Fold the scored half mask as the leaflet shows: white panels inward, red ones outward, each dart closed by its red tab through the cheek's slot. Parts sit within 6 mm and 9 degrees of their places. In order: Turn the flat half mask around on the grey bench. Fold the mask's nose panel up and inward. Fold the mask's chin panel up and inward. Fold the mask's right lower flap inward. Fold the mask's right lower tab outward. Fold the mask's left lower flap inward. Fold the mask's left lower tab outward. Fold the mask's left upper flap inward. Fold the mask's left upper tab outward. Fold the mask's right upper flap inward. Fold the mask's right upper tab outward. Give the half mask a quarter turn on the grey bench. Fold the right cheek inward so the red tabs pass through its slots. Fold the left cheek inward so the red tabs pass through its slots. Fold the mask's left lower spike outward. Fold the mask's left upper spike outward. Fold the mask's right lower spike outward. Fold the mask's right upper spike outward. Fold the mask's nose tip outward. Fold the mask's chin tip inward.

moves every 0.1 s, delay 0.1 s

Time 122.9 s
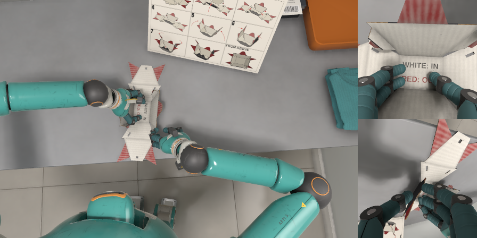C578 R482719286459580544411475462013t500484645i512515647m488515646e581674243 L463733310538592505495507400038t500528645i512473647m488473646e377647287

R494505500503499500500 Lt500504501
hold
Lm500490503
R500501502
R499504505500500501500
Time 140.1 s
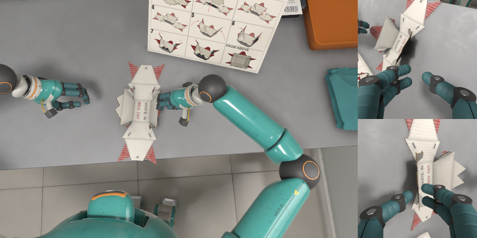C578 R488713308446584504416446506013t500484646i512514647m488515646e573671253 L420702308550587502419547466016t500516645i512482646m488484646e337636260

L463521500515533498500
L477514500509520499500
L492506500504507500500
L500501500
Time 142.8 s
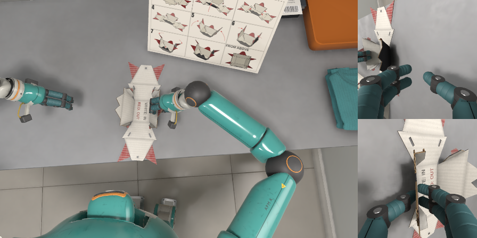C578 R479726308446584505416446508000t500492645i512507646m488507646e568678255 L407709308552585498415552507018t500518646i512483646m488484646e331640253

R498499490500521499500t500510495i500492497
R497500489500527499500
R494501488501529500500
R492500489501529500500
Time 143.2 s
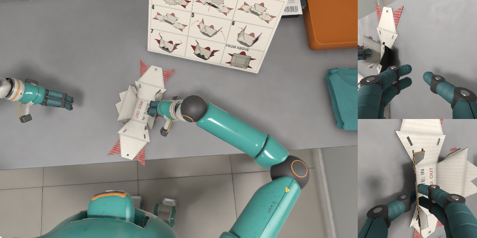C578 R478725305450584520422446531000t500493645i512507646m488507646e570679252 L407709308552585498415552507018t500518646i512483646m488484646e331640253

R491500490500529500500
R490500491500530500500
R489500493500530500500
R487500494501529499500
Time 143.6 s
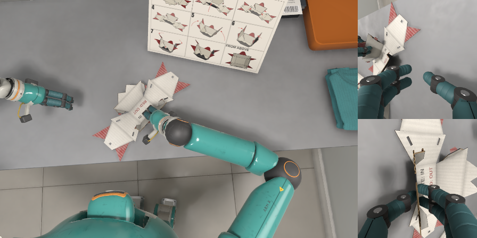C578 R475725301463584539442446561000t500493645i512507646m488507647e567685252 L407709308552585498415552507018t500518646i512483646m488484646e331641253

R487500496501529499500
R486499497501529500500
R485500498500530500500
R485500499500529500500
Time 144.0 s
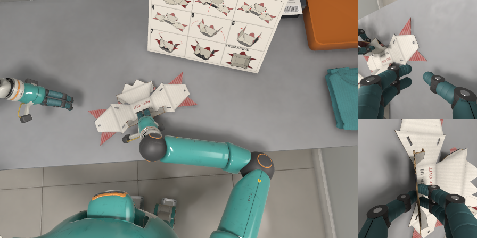C578 R469725299486584552479446581000t500493645i512507646m488507647e546697259 L407709308552585498415552507018t500518646i512483646m488484646e331640253

R488501500501523499500
R491502501501517499500
R495501501500510500500
Rt500507496i500494497m500494497
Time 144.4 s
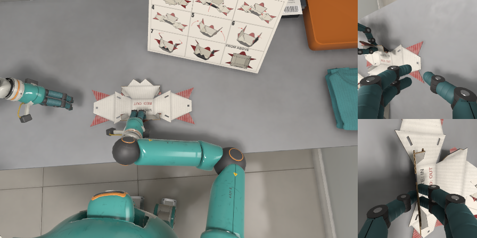C578 R464726299504584554505446584000t500493645i512507646m488507647e533700261 L407709308552585498415552507018t500518646i512483646m488484646e331640253

Rt500503499i500498499m500498499
Rt500499500i500501500m500501500
Rt500498500i500502500m500502500
Rt500497500i500503500m500503500
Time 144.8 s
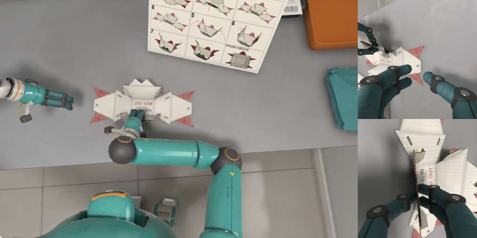C578 R464726299504584554506446584000t500491645i512507647m488508647e533700261 L407709308552585498415552507018t500518646i512483646m488484646e331640253

Rt500496500i500504500m500504500
Rt500494500i500506500m500506500
hold
hold
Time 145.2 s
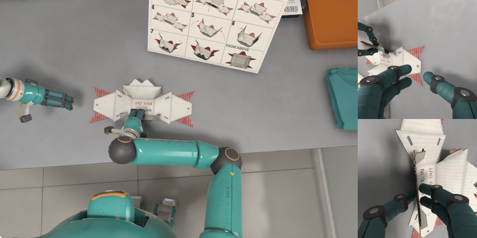C578 R464726299504584554506446584008t500487645i512512647m488512647e533700261 L407709308552585498415552507018t500518646i512483646m488484646e331641253

hold
hold
hold
R500487492e498491506 L519500506496501504500t500506500i500494500m500493500e516500521
R499473484e497480514 L538500512493502509500
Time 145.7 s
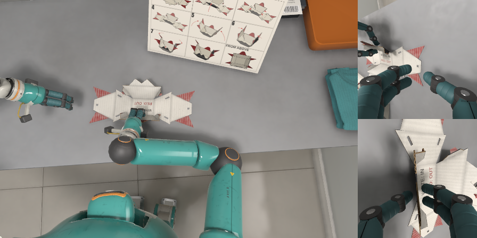C578 R464725298504584553506446584014t500484645i512515647m488515647e533700261 L408710308551586497414551506018t500518646i512483646m488483646e331641253

R500470483498499501500e501469520 L546499515492502511500
R501475485495498501500e504467519 L545500514492502511500m500498500
R501484491e503478512 L545499513492502511500
Re501492504 L544500513493502511500
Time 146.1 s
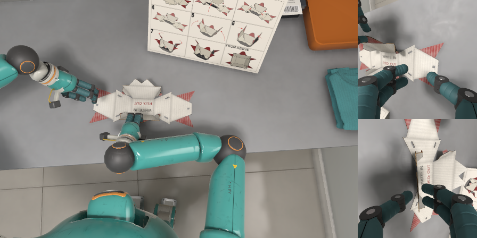C578 R464713292502586551505449586014t500484645i512515647m488515647e534689268 L427709314537592485408538504030t500524646i512477647m488477646e348641272

R500500500 L544501514493502511500
L544499514492502511500
L545500514492501511500
L543501513493501511500
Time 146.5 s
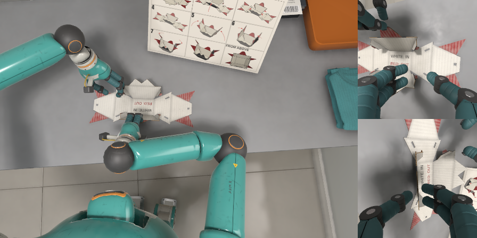C578 R464713291502586550505450586014t500484645i512515647m488515647e534687269 L446709320521594472403523503030t500524646i512477647m488477646e375643286

L535501511495502509500
L528500509496501506500
L524500508496501506500
L520500506497501505500
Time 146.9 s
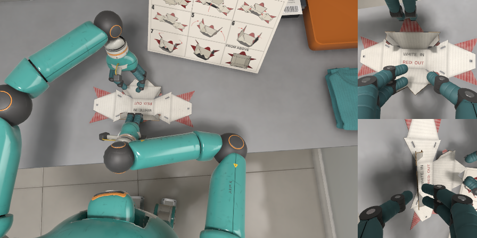C578 R464713291502586550505450586014t500484645i512515647m488515647e534687269 L461709324509593464401511503030t500524646i512477647m488477646e404646290

L512500503
hold
hold
hold
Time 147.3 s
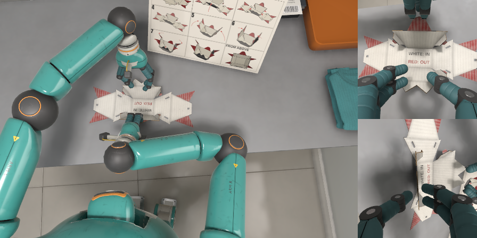C578 R464713291502586550505450586014t500484645i512515647m488515647e534687269 L465709325505592462400507504030t500524646i512477647m488477646e418648288

hold
hold
hold
R500499500
R500499500500500501500
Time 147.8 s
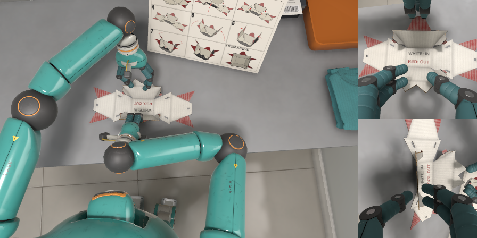C578 R464713291502586550505450586014t500484645i512515647m488515647e534687269 L465709325506592462400507504030t500524646i512477647m488477646e418648288

hold
hold
R499500499e500497502 L500512495
R499501498e501494503 L501524489
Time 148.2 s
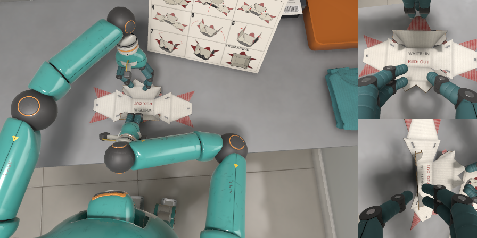C578 R464712291501586550505450586014t500484645i512515647m488515647e534687269 L465709325506592462400507504030t500524646i512477647m488477646e418648288

L502531486500499500500e487510502
L503532486e490511501
L502534486e492514501
L502532487
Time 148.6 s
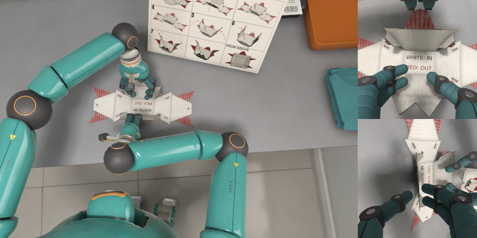C578 R464712291501586550505450586014t500484645i512515647m488515647e534685270 L466721320506592462400507503030t500524646i512477647m488477646e413653288

L501523491
L500514495
L500511498
L501511500
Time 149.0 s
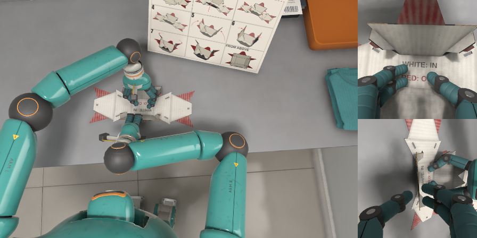C578 R464713291501586550505450586014t500484645i512515647m488515647e534685270 L466732316506592462400507503030t500524646i512477647m488477646e411658288

L500510500
Lm500499501
R500500502
L500510500
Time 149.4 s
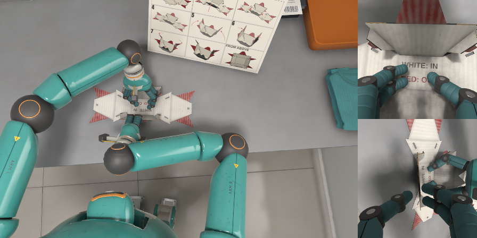C578 R464713290501587550505450586014t500484645i512515647m488515647e534685269 L466733316506592462400507503030t500524645i512477647m488478646e412659288

hold
Li500501500
R500499502 Lt500496499i500503499m500501500
R500499503 Lt500494499i500505499m500503500
Li500504499
R501499502 Lt500494499i500503499m500504500
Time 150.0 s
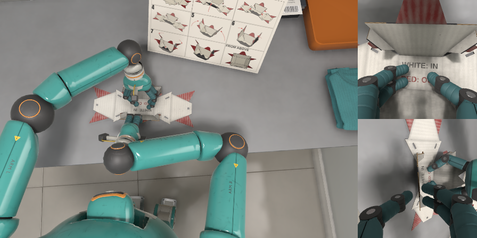C578 R464713291501586550505450586014t500484645i512515647m488515647e534685270 L466733316506592462400507503027t500524645i512480646m488478645e412659288

hold
Lt500497500i500499500m500502501
R507499496497491498500t500498500i500502500m500502500e515485502 L498506500t500500501i500498501m500501502
R521498486492475494500e540459504 L498500500t500501501i500497501m500500501
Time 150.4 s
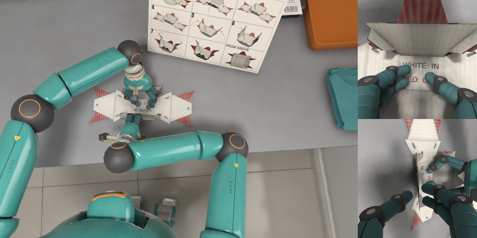C578 R464712291501586550505450586014t500484645i512515647m488515647e534685270 L467733316506592462400508503023t500521644i512482645m488479645e412659288

R529497481489464491500e553443501 L498488504m500500501
R529497482487461490500e548452493 L498471511t500504501i500497501m500499501
R522496491487460489500 L497458516
R511497505488461490500 L494459516501500499500
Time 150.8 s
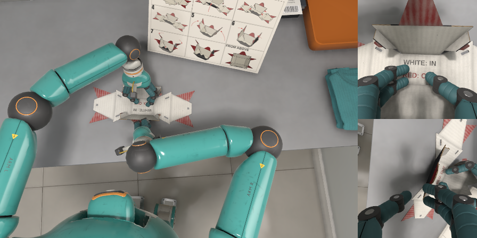C578 R474711284492593537459463584018t500482645i512517647m488517647e553666270 L466727318506592462400507503026t500522645i512479646m488478646e411655289

R501498518488465491500 L486471512502499496500t500495500i500505500m500505500
R493498527490471493500 L476491504504498491500e451488504
R489499531492474493500 L468505497506497488500t500495500i500505500m500505500
R486499534493475493500 L464509493507497486500i500501500m500502500
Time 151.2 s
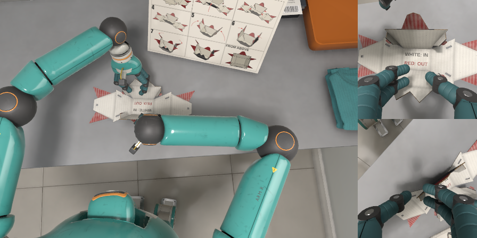C578 R475710292491599515415485551018t500482645i512517647m488517647e553658271 L458715323515593467401516501021t500519645i512482647m488481647e393647290

R483499539493474493500 L461511492508497484500t500492497i500506498m500506498
R481499542493474494500 L459513491508496483500t500498499i500502499m500502499
R482499542493475494500 L458515491508496482500t500494498i500505499m500505499e431510472
R488499529496483496500 L458515491508496483500t500502501i500499501m500499501
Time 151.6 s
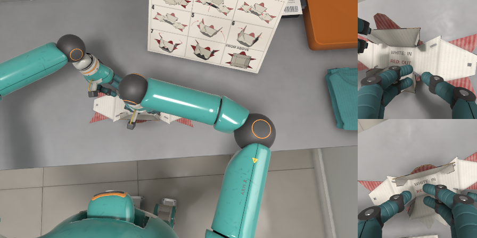C578 R468710308498600502401498516018t500482645i512517647m488517647e535654278 L442720319538590481408539500012t500514644i512485646m488485646e362651281

R496500511499493498500 L459514491508496483500t500497500i500502500m500502500
L460514491509496483500t500503502i500499501m500499501
L461515492509496483500
L472511495506498489500
